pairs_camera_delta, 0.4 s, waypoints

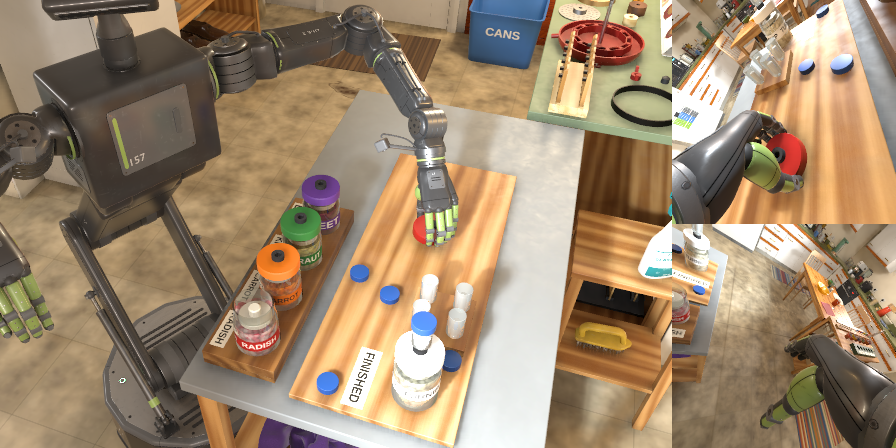R -442 110 931, 0 73 68, 65 51 -56, 96, tips 15 -12 123, 21 106 124, 4 106 125, -13 107 122, -28 104 102. L 196 7 1410, 1 74 67, -18 -66 73, 70, tips 16 -5 125, 21 -89 126, 4 -93 125, -12 -90 122, -27 -90 109. Base. Camera 991, 0 -74 -68

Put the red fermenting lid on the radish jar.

R: position x=+0 y=+0 z=+0 rotation rx=+0.0 ry=+0.1 rz=-0.1 | L: position x=-3 y=-20 z=-22 rotation rx=+0.0 ry=-0.6 rz=-0.5 grip=-16 thumb thumb_x=+0 thumb_y=-34 thumb_z=-5 index index_x=+0 index_y=+18 index_z=-1 middle middle_x=+0 middle_y=+13 middle_z=-1 ring ring_x=+0 ring_y=+7 ring_z=+0 little little_x=+0 little_y=+2 little_z=+0 | base forward=+0 left=+0 turn_left=+0.0
